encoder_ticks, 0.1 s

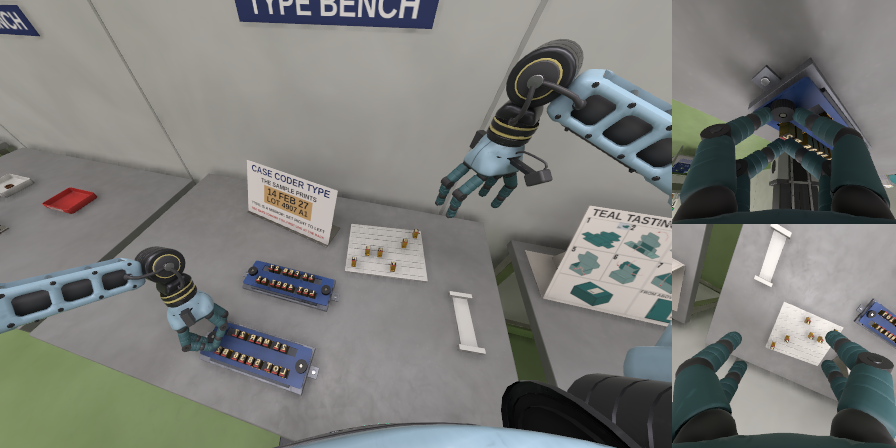R joints 105 73 -85 109 -79 107 122, 421 -337 315, 0 0 -100, -10 100 0, 87, tips 19 -52 131, 19 51 131, -19 52 131, -19 -52 131. L joints 90 61 -121 107 -73 72 -29, 328 246 47, -42 -18 -89, 40 -92 0, 19, tips 19 16 130, 19 -19 130, -19 -4 126, -19 6 127. Torso joints 781. Base. Camera 130 -15 620, 66 -11 -74, -17 -99 0
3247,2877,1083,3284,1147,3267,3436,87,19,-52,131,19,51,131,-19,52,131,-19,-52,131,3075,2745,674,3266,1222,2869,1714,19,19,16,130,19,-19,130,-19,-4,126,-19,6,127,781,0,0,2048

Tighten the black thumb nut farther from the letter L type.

3248,2875,1083,3282,1148,3267,3436,87,19,-52,131,19,52,131,-19,52,131,-19,-52,131,3072,2719,675,3258,1200,2895,1644,4,19,-4,121,19,12,114,-19,13,115,-19,-12,117,781,0,0,2048
